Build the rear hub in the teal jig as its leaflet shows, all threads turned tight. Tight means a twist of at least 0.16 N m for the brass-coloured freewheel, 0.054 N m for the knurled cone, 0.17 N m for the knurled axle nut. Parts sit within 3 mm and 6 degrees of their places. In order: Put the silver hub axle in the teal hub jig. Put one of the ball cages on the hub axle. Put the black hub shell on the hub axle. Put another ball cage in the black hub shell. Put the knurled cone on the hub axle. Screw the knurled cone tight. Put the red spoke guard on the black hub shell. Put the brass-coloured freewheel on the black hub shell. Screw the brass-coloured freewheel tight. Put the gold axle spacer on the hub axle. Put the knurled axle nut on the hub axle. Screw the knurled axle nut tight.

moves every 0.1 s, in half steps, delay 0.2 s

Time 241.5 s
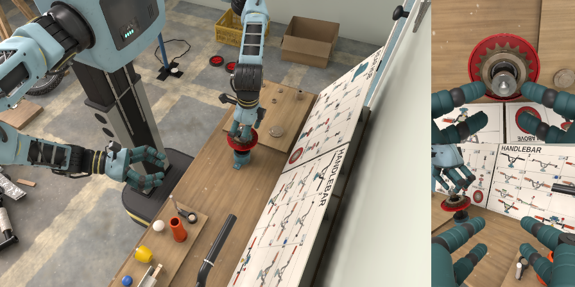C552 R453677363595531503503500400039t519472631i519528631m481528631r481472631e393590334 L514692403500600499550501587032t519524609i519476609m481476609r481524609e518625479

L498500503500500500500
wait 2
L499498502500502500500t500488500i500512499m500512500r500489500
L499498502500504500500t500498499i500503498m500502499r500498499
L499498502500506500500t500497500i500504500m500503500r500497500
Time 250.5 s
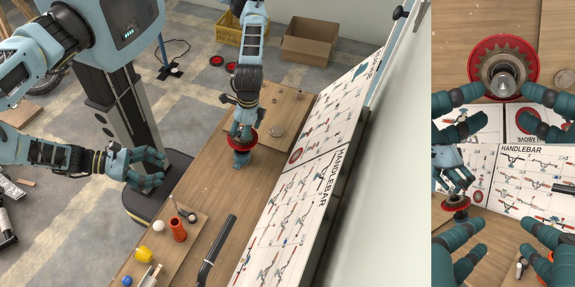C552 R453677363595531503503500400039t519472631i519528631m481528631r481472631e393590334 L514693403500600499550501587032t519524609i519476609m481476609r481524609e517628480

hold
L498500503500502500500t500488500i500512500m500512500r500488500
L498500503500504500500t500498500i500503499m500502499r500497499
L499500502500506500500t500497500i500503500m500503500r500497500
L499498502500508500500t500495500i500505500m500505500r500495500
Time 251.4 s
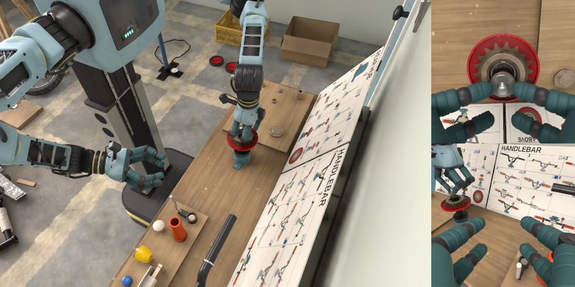C552 R453677363595531503503500400039t519472631i519528631m481528631r481472631e393590334 L514692403500600499552501585016t519516609i519483609m481484609r481515609e517627479

L494502499498536499500t500496498i500505497m500504497r500496497
L491500495498568499500i500506497m500504497r500496497
L486500492498600499500t500496498m500503498r500497498
L482500491500622500500t500495498i500507496m500503499r500497499
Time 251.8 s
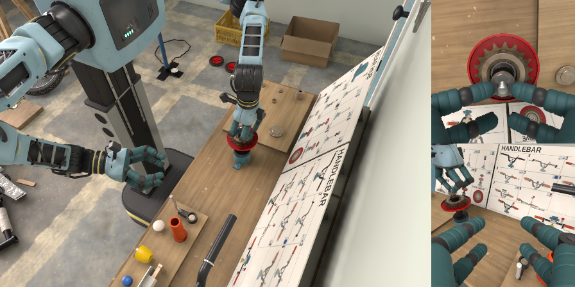C552 R453677363595531503503500400039t519472631i519528631m481528631r481472631e393590334 L514692403500600500557500582014t519515608i519484608m481487608r481513608e517627479

L480502495499636497500t500495497i500508495
L478502498499640497500t500494497i500509495m500503499r500497499
L476502504498642499500
L477502507500642500500i500510495m500502499r500498499
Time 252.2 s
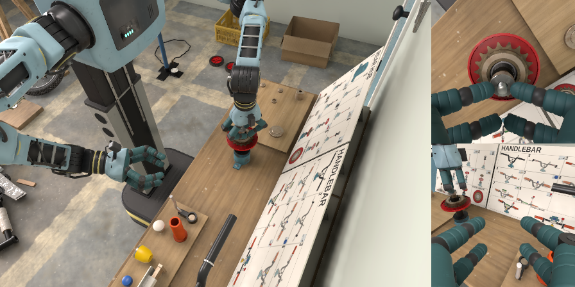C552 R453677363595531503503500400039t519472631i519528631m481528631r481472631e393590334 L511692401500600500596500529014t519514608i519484609m481491605r481508605e517625477

L478502513500642500500
L481502516500642500500
L483502520498642499500
L487502522498642499500
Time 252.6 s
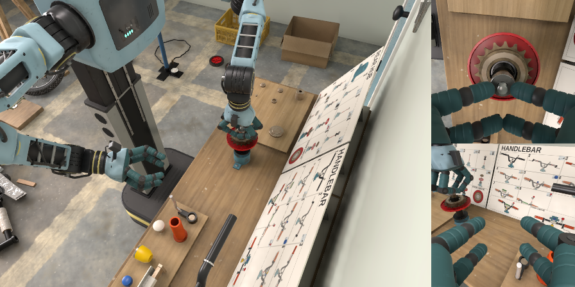C552 R453677363595531503503500400039t519472631i519528631m481528631r481472631e393590334 L507692401500600500587500450014t519514609i519484609m481493605r481507605e518623476

L492502525498642499500
L496502526500642500500t500493495i500510494
L501502526500642500500
L506502525500640500500
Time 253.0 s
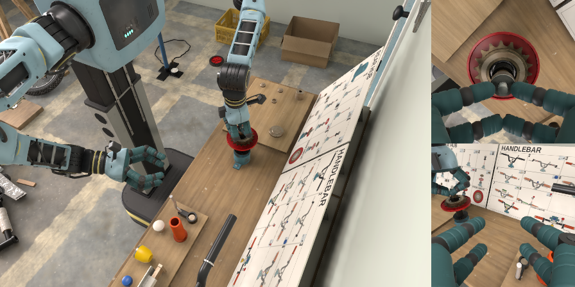C552 R453677363595531503503500400039t519472631i519528631m481528631r481472631e393590334 L505692404500600499523499403014t519515609i519485609m481493605r481507605e519621478

L510502522500640500500
L514502520500642500500
L517502518500642500500
L520502514500642500500
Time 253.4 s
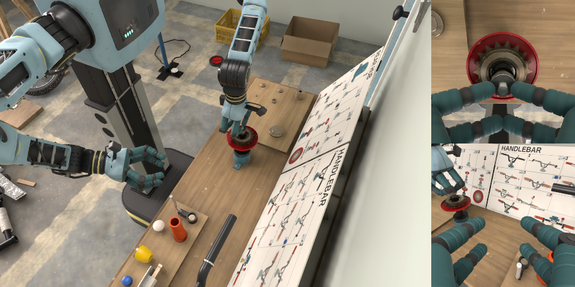C552 R453677363595531503503500400039t519472631i519528631m481528631r481472631e393590334 L506692408500600499445500417014t519515609i519485609m481493605r481507605e521618481

L521502508500642500500
L521502503500642500500
L522502499500642500500
L521502496500642500500
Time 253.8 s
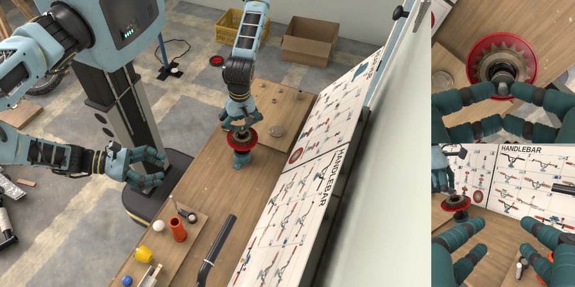C552 R453677363595531503503500400039t519472631i519528631m481528631r481472631e393590334 L509692410500600499401500484014t519515609i519485609m481493605r481507605e522616483

L520502491498642499500
L516502489499640497500
L513502487499628497500
L507502488501610498500
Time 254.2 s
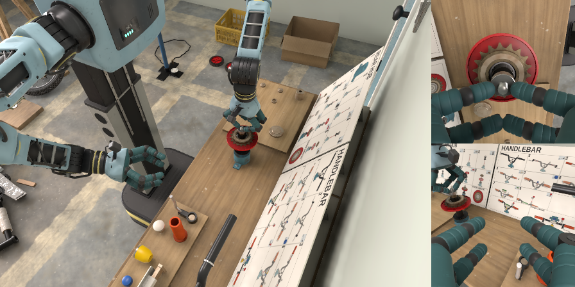C552 R453677363595531503503500400039t519472631i519528631m481528631r481472631e393590334 L512692409499600499421500561014t519515609i519485609m481493605r481507605e522615482

L505502491500572500500
L502502497500538500500
hold
hold
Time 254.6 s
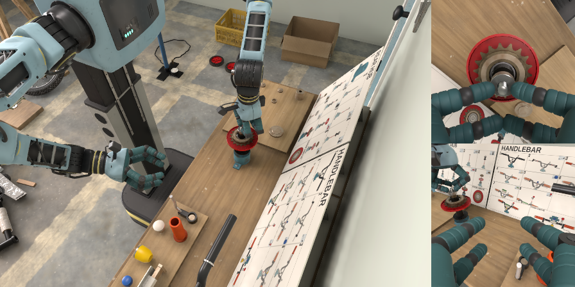C552 R453677363595531503503500400039t519472631i519528631m481528631r481472631e393590334 L514692407500600499475500597014t519515609i519485609m481493605r481507605e521614480

hold
hold
L499500502500500500500
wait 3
L499498502500500500500
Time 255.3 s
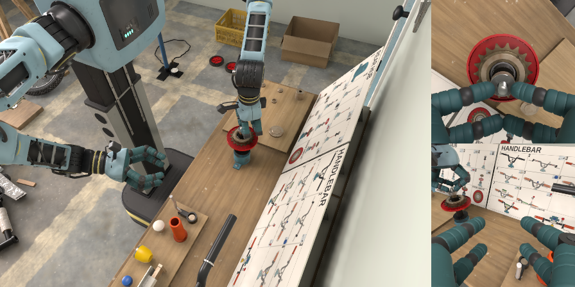C552 R453677363595531503503500400039t519472631i519528631m481528631r481472631e393590334 L514692406499600499481501598014t519514609i519485609m481493605r481507605e521614480

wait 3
L500500504500496500500t500495497i500507496
L500500504499494497500t500499499i500502499
L499500506499492497500t500501500i500499500m500499500r500501500
L497500505501488498500t500504500i500496500m500496500r500504500
L498500508500464500500t500506500i500494500m500493501r500507501
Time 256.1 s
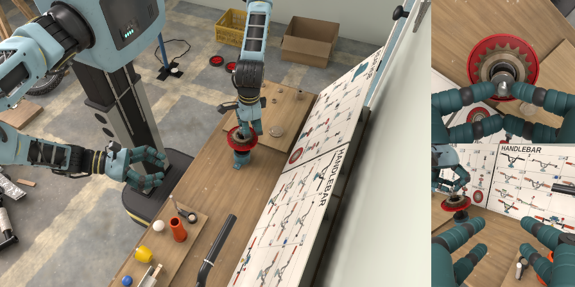C552 R453677363595531503503500400039t519472631i519528631m481528631r481472631e393590334 L514692406500600499479501598014t519515609i519484609m481493605r481507605e521614480

L496502511500432500500t500510501i500490501m500487503r500514503
L492500516499400502500t500506500i500494500m500488503r500513503
L486500520499376502500t500503500i500497500m500490503r500510503
L481500519499364502500
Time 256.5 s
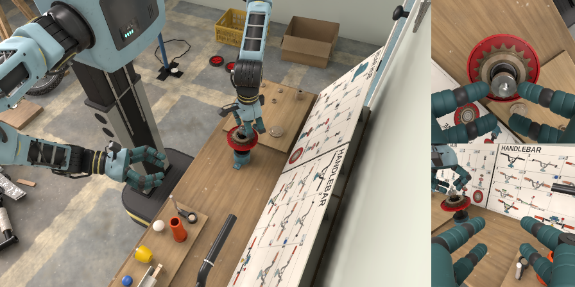C552 R453677363595531503503500400039t519472631i519528631m481528631r481472631e393590334 L514693407500600499456501590029t519523609i519477609m481484607r481516607e521614480

L479500515502358501500
L478500510502358501500
L478500505501358503500r500501500
L478498501499358502500
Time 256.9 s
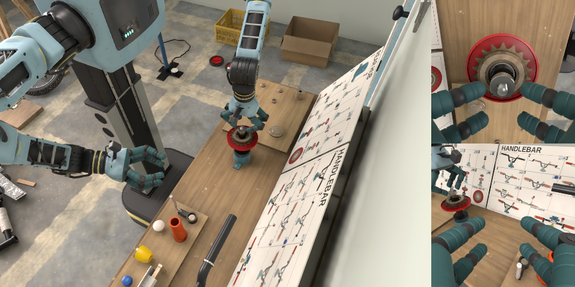C552 R453677363595531503503500400039t519472631i519528631m481528631r481472631e393590334 L511693410500600499406500533032t519524609i519476609m481477609r481523609e522615483

L478498498500356500500
L478500494500356500500
L481500489500358500500
L486500485500358500500
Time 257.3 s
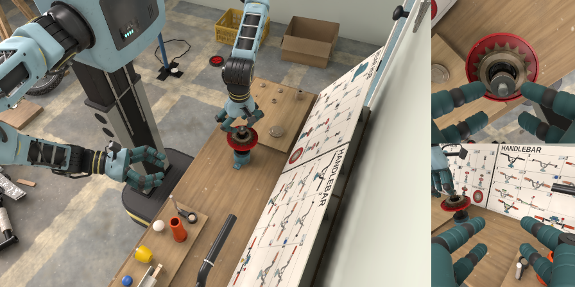C552 R453677363595531503503500400039t519472631i519528631m481528631r481472631e393590334 L508693409500600499412499453032t519524609i519476609m481477609r481524609e522617483

L487498483499358502500
L492498481499356502500
L498498480500356500500
L502500480500358500500
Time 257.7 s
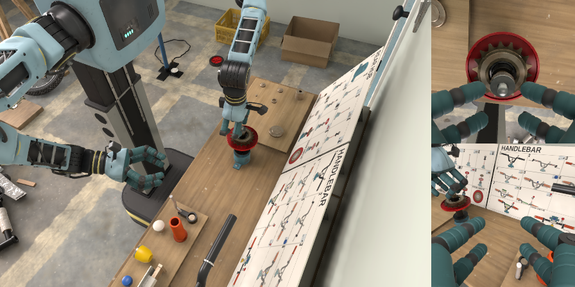C552 R453677363595531503503500400039t519472631i519528631m481528631r481472631e393590334 L505693406500600499475499403032t519524609i519476609m481477609r481524609e520620481

L507500481500358500500
L510500483500358500500
L514498488500358500500
L517498491499358502500
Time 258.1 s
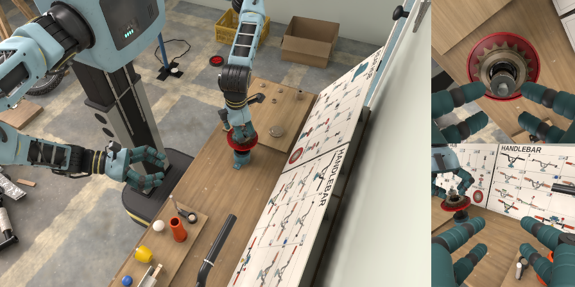C552 R453677363595531503503500400039t519472631i519528631m481528631r481472631e393590334 L506693403500600500554500416032t519524609i519476609m481477609r481524609e518623478

L519500495499358502500
L522498499500356500500
L521500503500356500500
L521500508500358500500e500508504
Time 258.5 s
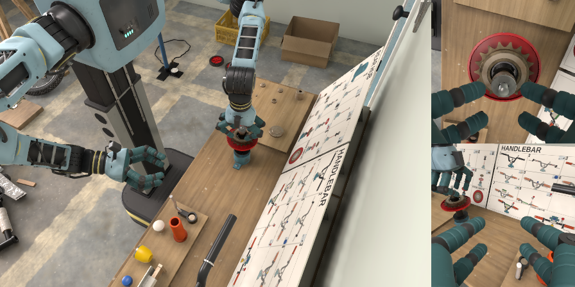C552 R453677363595531503503500400039t519472631i519528631m481528631r481472631e393590334 L509693401500600499598500482032t519524609i519476609m481477609r481524609e517626477

L519500511500360500500
L515498514500372500500
L512498514500390500500
L509498512500426500500
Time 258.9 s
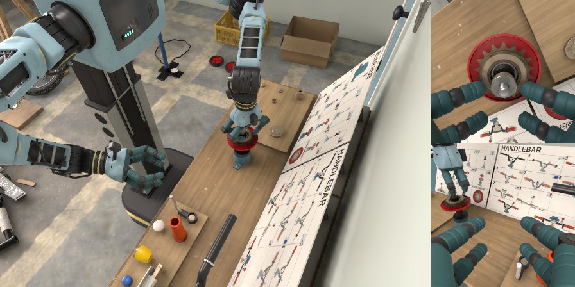C552 R453677363595531503503500400039t519472631i519528631m481528631r481472631e393590334 L512693402500600499580500560032t519524609i519476609m481477609r481524609e517627478

hold
L500500504
hold
hold
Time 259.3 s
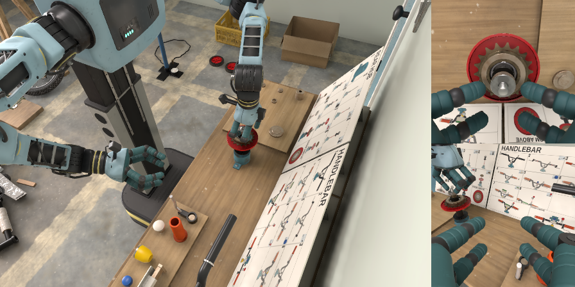C552 R453677363595531503503500400039t519472631i519528631m481528631r481472631e393590334 L514693403500600500549500587032t519524609i519476609m481477609r481524609e517629480

hold
Lt500495500i500505500m500505500r500495500
L499498502500504500500
L499498502500506500500t500495500i500505500m500505500r500495500
L499498502500508500500t500495500i500505500m500505500r500495500
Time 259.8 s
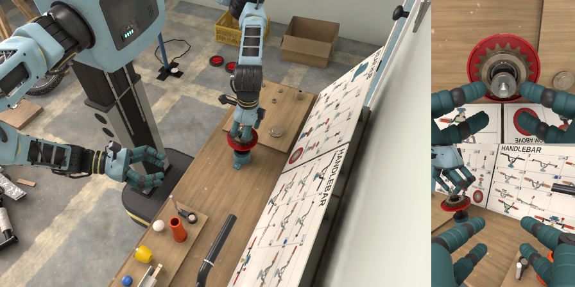C552 R453677363595531503503500400039t519472631i519528631m481528631r481472631e393590334 L514693403500600500549500587027t519521609i519478609m481479609r481522609e517629480

Lt500495500i500505500m500505500r500495500
L499498502500506500500t500495500i500505500m500505500r500495500
L497500501498506499500t500501500i500500499m500505500r500495500
L497500501498508499500i500499500m500505501r500495501
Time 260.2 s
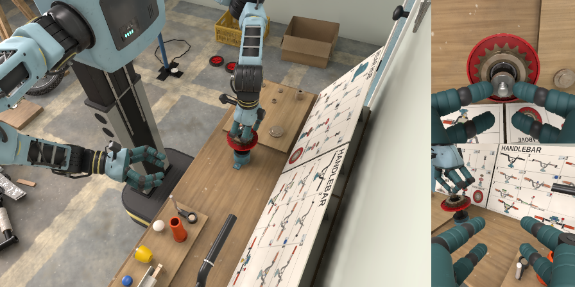C552 R453677363595531503503500400039t519472631i519528631m481528631r481472631e393590334 L514693403500600500552500585017t519516609i519483609m481484609r481516609e517629479

L497502501500508500500m500505501r500495501
L499500502500508500500m500505500r500495500
L499500502500506500500m500505500r500495500
L499500502500506500500m500505500r500495500
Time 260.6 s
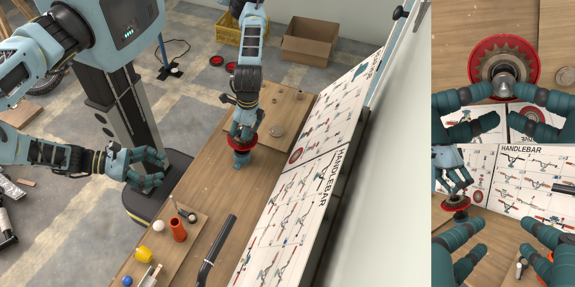C552 R453677363595531503503500400039t519472631i519528631m481528631r481472631e393590334 L514693403500600500556500583018t519517609i519483609m481490610r481510610e517629479

L499500502500506500500t500497499i500505497m500504497r500497497
L499500502500512500500
L496500500498536499500t500497499i500505498r500497497
L491500495498566499500i500504499m500503498
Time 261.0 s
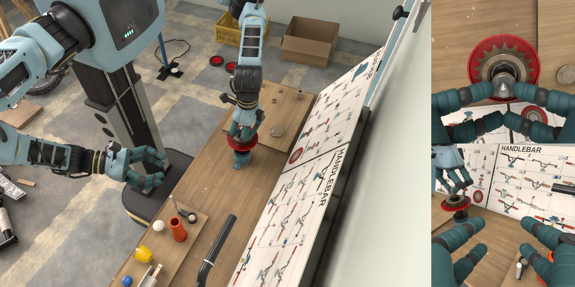C552 R453677363595531503503500400039t519472631i519528631m481528631r481472631e393590334 L513693402500600500559500581016t519516608i519484608m481494609r481507609e517629479

L485500493498598499500t500497499m500503498r500496498
L481500493500620500500i500505497m500504497r500495497
L479500497500632500500t500496498i500506497m500505497
L478500498500638500500m500506496r500495496
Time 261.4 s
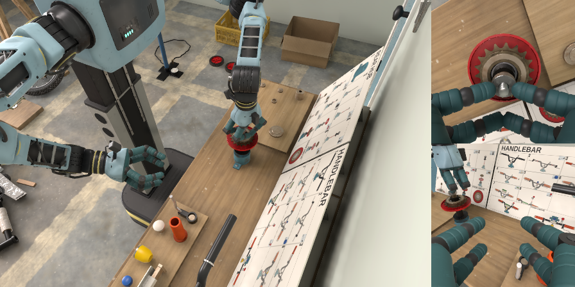C552 R453677363595531503503500400039t519472631i519528631m481528631r481472631e393590334 L512693401500600499586500552014t519515608i519485608m481494608r481506608e517627478

L477500503498640499500t500495498i500507496r500494496
L477500507498640499500
L479502511498638499500t500494497i500508495m500507495r500493495
L482502515500638500500t500494496i500509494m500508494r500492494
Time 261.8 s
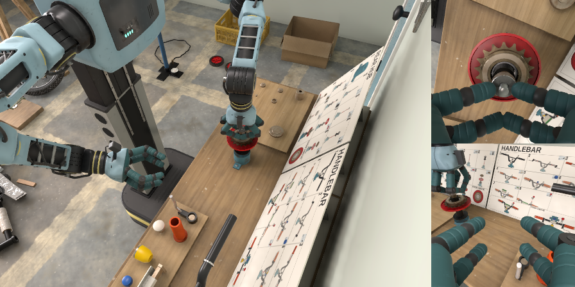C552 R453677363595531503503500400039t519472631i519528631m481528631r481472631e393590334 L508693401500600499597500475014t519515608i519485608m481495608r481506608e517625476

L486502520500638500500
L488502523500638500500t500493495i500510493m500509493r500491493
L493502524498638499500
L496502526498640499500t500492495i500512493r500490493
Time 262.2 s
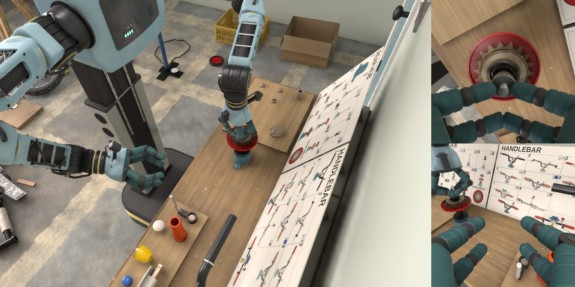C552 R453677363595531503503500400039t519472631i519528631m481528631r481472631e393590334 L506693403500600500558500419014t519515609i519485608m481495608r481506608e518623477

L502502524500640500500i500512492m500510492r500490492
L504502524500638500500
L508502521500638500500t500491494i500513491m500511491r500489491
L514502520500638500500
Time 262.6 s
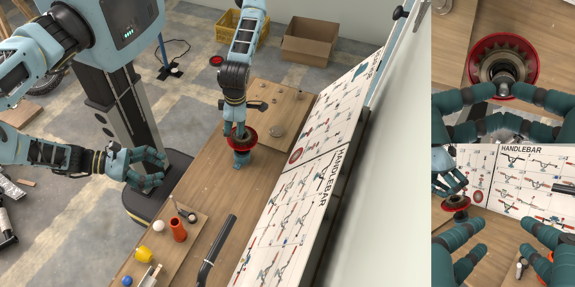C552 R453677363595531503503500400039t519472631i519528631m481528631r481472631e393590334 L505693407500600499472499404013t519515608i519485608m481495608r481505608e520620480

L516502516500640500500t500490493i500514490m500512490r500488490
L518502513500640500500
L520502510500640500500i500515489m500513489r500487489
L522502506500638500500
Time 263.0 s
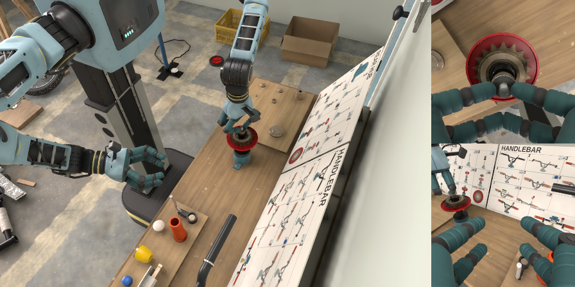C552 R453677363595531503503500400039t519472631i519528631m481528631r481472631e393590334 L507693409500600499417499445013t519515608i519485608m481495608r481505608e521618482

L521502501500638500500t500489492i500516488m500514488r500486488
L521502496499636497500
L518502494499626497500t500488491i500517487m500515487r500485487
L514502492501610498500
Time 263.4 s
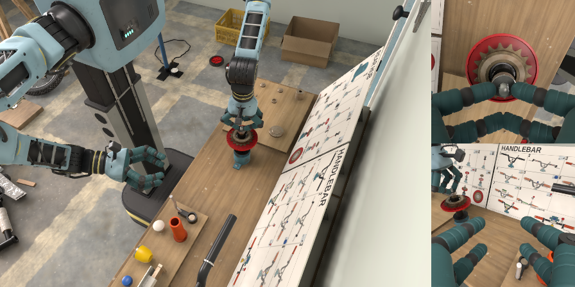C552 R453677363595531503503500400039t519472631i519528631m481528631r481472631e393590334 L511693410500600499405500531013t519515608i519485608m481495608r481505608e522616483

L511502493500588500500i500518485m500515485r500485485
L509502493500570500500t500487490i500519485m500516485r500484485
L506502494500560500500
L503502495498554499500i500520484m500516484r500483484
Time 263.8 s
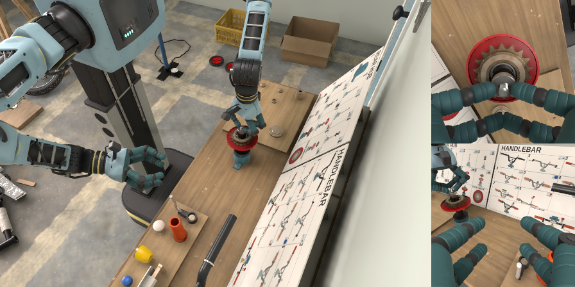C552 R453677363595531503503500400039t519472631i519528631m481528631r481472631e393590334 L513693408500600499440500580013t519515608i519485608m481495608r481505608e522615481

L503502495498554499500
L502502497499550497500
L501502498501536498500
hold
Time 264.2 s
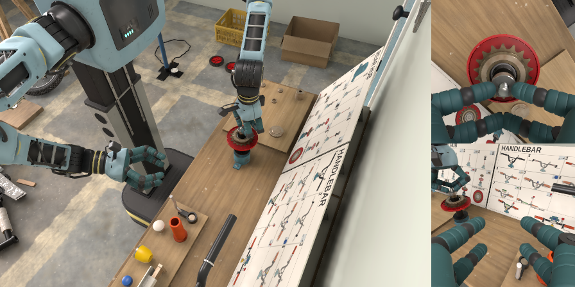C552 R453677363595531503503500400039t519472631i519528631m481528631r481472631e393590334 L514693407499600499468501595013t519515608i519485608m481495608r481505608e521615480

hold
hold
hold
L500502504500494500500t500489492i500516488m500513488r500487488
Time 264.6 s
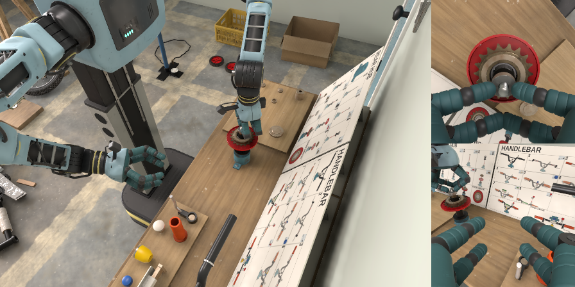C552 R453677363595531503503500400039t519472631i519528631m481528631r481472631e393590334 L514693406500600499479501598013t519515608i519485608m481495608r481505608e521615480

L500502504500488500500t500496498i500506497m500505497r500495497
L500500504500488500500t500501500i500499500m500499500r500501500
L500496504t500504500i500497500m500497500r500503500
L498482503t500506500i500494500m500495499r500505499
L498460503t500514505i500485504m500481502r500519502
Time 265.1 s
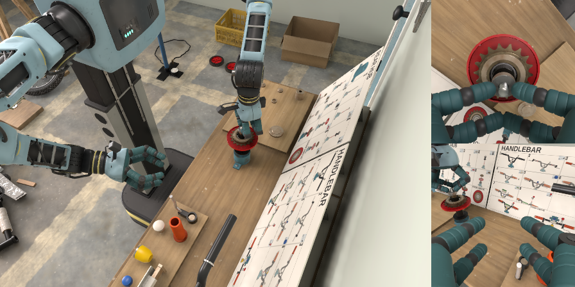C552 R453677363595531503503500400039t519472631i519528631m481528631r481472631e393590334 L514693406499600499476501597014t519515608i519485608m481495608r481506608e521615480

L497434510t500519515i500481514m500470512r500529512
L495412520t500513509i500483511
L490404543500498500500t500509505i500489507r500516508
L483406567
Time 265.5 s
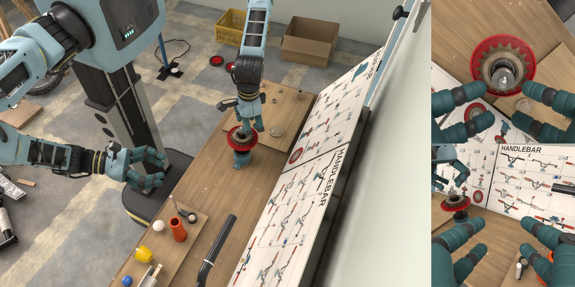C552 R453677363595531503503500400039t519472631i519528631m481528631r481472631e393590334 L514688407500600499474501596040t519529615i519473613m481479612r481521612e522612481

L476420591r500503501
L472434605e516458594
L471448606r500501500
L472456597
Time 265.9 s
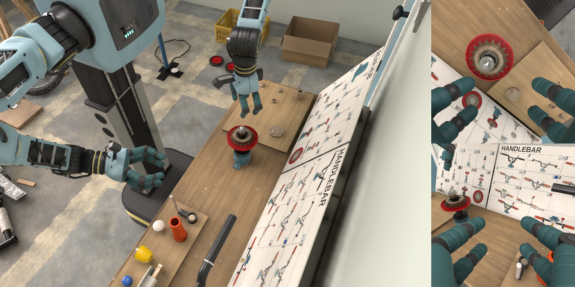C552 R453677363595531503503500400039t519472631i519528631m481528631r481472631e393590334 L512672416500600498473502596059t519538620i519463620m481463620r481537620e526604491

L478466580
L483476560
L489486538
hold
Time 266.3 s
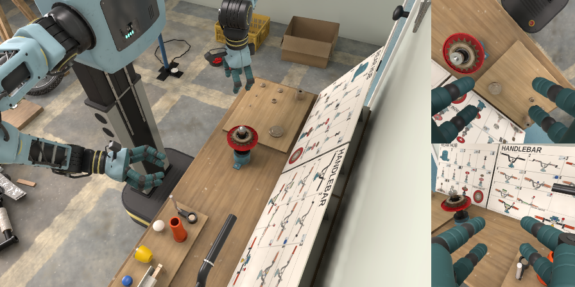C552 R453677363595531503503500400039t519472631i519528631m481528631r481472631e393589334 L507664432500600498473502596059t519538620i519462620m481462620r481538620e527599506

hold
hold
hold
hold
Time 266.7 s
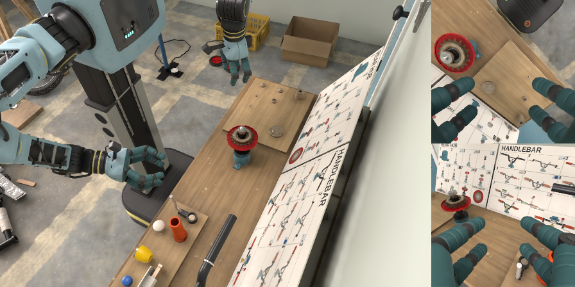C552 R453677363595531503503500400039t519472631i519528631m481528631r481472631e393590334 L506663436500600499473501596059t519538620i519462620m481462620r481538620e526598510

hold
hold
hold
hold
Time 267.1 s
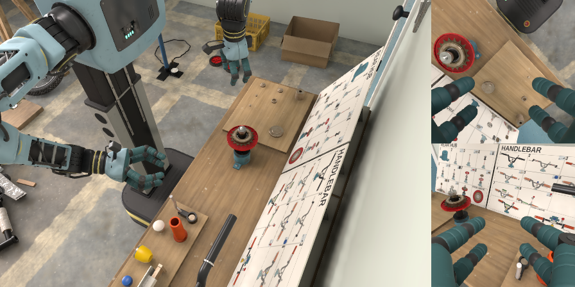C552 R453677363595531503503500400039t519472631i519528631m481528631r481472631e393590334 L506663436500600499473501596059t519538620i519462620m481462620r481538620e526598510

hold
hold
hold
hold
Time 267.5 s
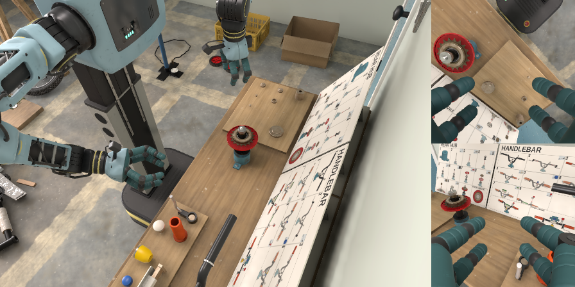C552 R453677363595531503503500400039t519472631i519528631m481528631r481472631e393590334 L506663436500600499473501596059t519538620i519462620m481462620r481538620e526598510

done
